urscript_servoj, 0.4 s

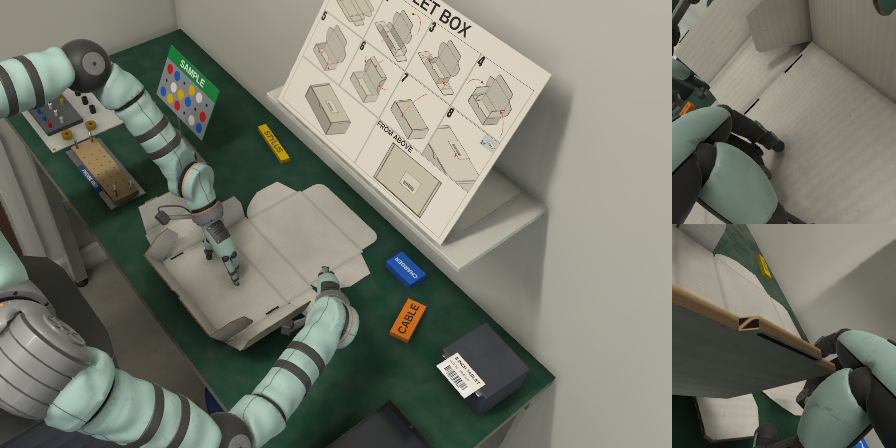R joints 31 31 -25 73 87 -50 -32, 562 -170 38, 19 22 -96, 63 72 29, 27, tips 15 12 90, 13 68 92, 5 37 62. L joints 89 26 -128 77 9 15 70, 452 24 13, 0 -1 -100, -10 100 -1, 52, tips 14 5 103, 13 -82 106, 5 -36 62. Torso joints 298. Base. Camera 11 -763 1216, 45 47 -76, 77 -63 6
servoj([0.5444, 0.5367, -0.4353, 1.2679, 1.5111, -0.8642, -0.5636]) # right
rq_move(169) # right
set_thumb([0.015, 0.012, 0.090]) # right
set_index([0.013, 0.068, 0.092]) # right
set_middle([0.005, 0.037, 0.062]) # right
servoj([1.5523, 0.4559, -2.2278, 1.3502, 0.1496, 0.2668, 1.2217]) # left
rq_move(90) # left
set_thumb([0.014, 0.005, 0.103]) # left
set_index([0.013, -0.082, 0.106]) # left
set_middle([0.005, -0.036, 0.062]) # left
set_torso([0.298])
set_base([0.000, 0.000, 0.0000])

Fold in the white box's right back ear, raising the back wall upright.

servoj([0.5576, 0.4710, -0.4354, 1.1443, 1.5321, -0.8171, -0.6911]) # right
rq_move(166) # right
set_thumb([0.014, 0.011, 0.090]) # right
set_middle([0.005, 0.037, 0.063]) # right
servoj([1.5362, 0.4442, -2.2350, 1.3295, 0.1471, 0.2685, 1.2203]) # left
rq_move(136) # left
set_thumb([0.016, 0.003, 0.104]) # left
set_index([0.014, -0.070, 0.107]) # left
set_base([0.000, 0.000, -0.0003])
